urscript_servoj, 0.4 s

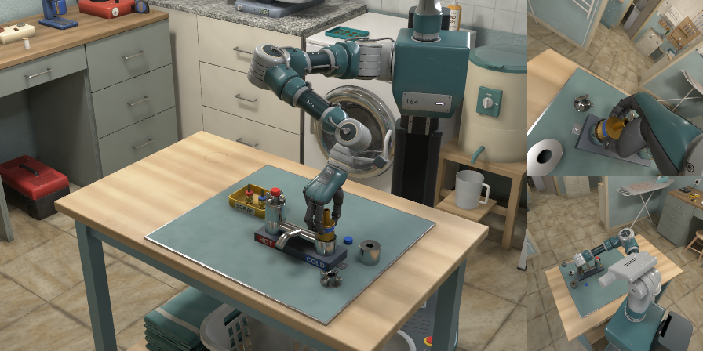R joints 103 43 -114 104 58 -77 103, 594 -177 108, 0 2 -100, 83 -56 -1, 34, tips 16 21 124, 24 69 126, 6 70 125, -10 42 56, -22 41 51. Torso joints 674. Base. Camera 2014 59 1001, -85 -23 -47, -26 97 -1
servoj([1.8000, 0.7430, -1.9922, 1.8119, 1.0193, -1.3514, 1.7901])
rq_move(165)
set_thumb([0.016, 0.021, 0.124])
set_index([0.024, 0.069, 0.126])
set_middle([0.006, 0.070, 0.125])
set_ring([-0.010, 0.042, 0.056])
set_little([-0.022, 0.041, 0.051])
set_torso([0.674])
set_base([0.000, 0.000, 0.0000])

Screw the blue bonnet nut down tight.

servoj([1.7497, 0.4890, -1.9605, 1.4673, 1.3538, -1.7789, 2.4320])
rq_move(204)
set_thumb([0.016, 0.043, 0.118])
set_index([0.022, 0.058, 0.123])
set_middle([0.006, 0.061, 0.121])
set_little([-0.022, 0.042, 0.050])
set_base([0.000, 0.000, 0.0001])
